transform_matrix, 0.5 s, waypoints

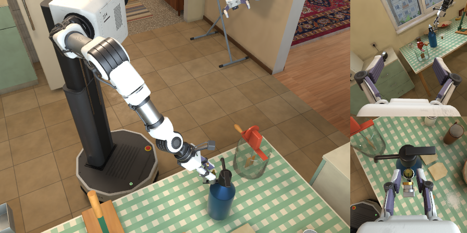R 694 -455 290, 62 20 -76, 31 -95 0, 32. L 631 363 495, 40 -91 -7, -85 -34 -40, 96. Camera 758 -1080 1192, -21 67 -71, 95 30 0
right matrix: 0.720 0.305 0.624 0.694 0.233 -0.952 0.197 -0.455 0.654 0.003 -0.756 0.290; gripper: 0.032
left matrix: -0.341 -0.850 0.401 0.631 -0.220 -0.343 -0.913 0.363 0.914 -0.400 -0.070 0.495; gripper: 0.096

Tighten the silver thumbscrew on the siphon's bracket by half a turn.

right matrix: 0.565 0.433 0.702 0.644 0.405 -0.887 0.221 -0.471 0.719 0.160 -0.677 0.311
left matrix: -0.342 -0.849 0.402 0.629 -0.221 -0.343 -0.913 0.362 0.913 -0.401 -0.070 0.496
